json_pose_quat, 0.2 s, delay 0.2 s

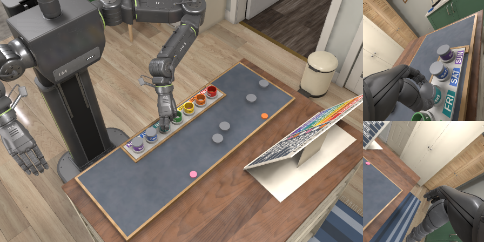R 472 -318 311, 0 0 -100, 100 0 0, 81, tips 13 -10 103, 18 89 104, 3 90 105, -11 90 102, -24 88 86. L 465 116 70, 0 0 -100, -82 57 0, 33, tips 12 -15 104, 20 -61 105, 6 -60 105, -8 -36 47, -18 -35 43. Camera 1142 -370 1106, -48 40 -78, 67 74 -3
{"right": {"position": [0.472, -0.318, 0.311], "rotation": [0.001, -0.707, -0.707, 0.000], "gripper": 0.081, "thumb": [0.013, -0.010, 0.103], "index": [0.018, 0.089, 0.104], "middle": [0.003, 0.090, 0.105], "ring": [-0.011, 0.090, 0.102], "little": [-0.024, 0.088, 0.086]}, "left": {"position": [0.465, 0.116, 0.070], "rotation": [0.000, -0.464, 0.886, 0.000], "gripper": 0.033, "thumb": [0.012, -0.015, 0.104], "index": [0.020, -0.061, 0.105], "middle": [0.006, -0.060, 0.105], "ring": [-0.008, -0.036, 0.047], "little": [-0.018, -0.035, 0.043]}}

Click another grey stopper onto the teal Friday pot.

{"right": {"position": [0.471, -0.318, 0.311], "rotation": [0.001, -0.708, -0.706, 0.000]}, "left": {"position": [0.465, 0.117, 0.056], "rotation": [0.000, -0.464, 0.886, 0.001], "gripper": 0.017, "thumb": [0.019, -0.059, 0.083], "index": [0.017, -0.037, 0.097], "middle": [0.005, -0.039, 0.096], "little": [-0.018, -0.035, 0.044]}}
